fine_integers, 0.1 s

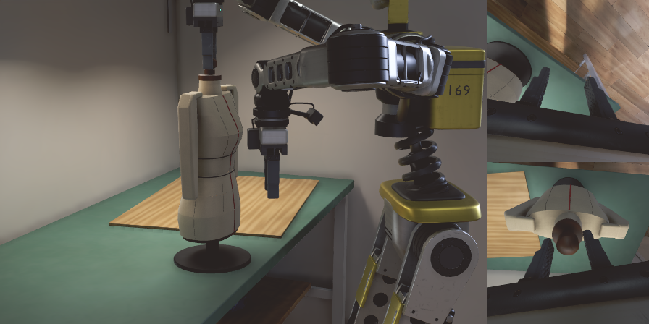R 435 14 429, 0 0 -100, 12 99 0, 44. L 320 200 206, 0 0 -100, 0 100 0, 52. Base. Camera 428 1486 524, -4 -98 -20, -100 4 0
43491,1412,42937,-1964,-31338,19,4441,32036,19951,20616,71,-31390,28,5214,0,0,0

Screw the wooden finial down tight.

43467,1386,42974,4110,-31132,38,4441,32035,19954,20626,73,-31393,28,5214,-2,1,0
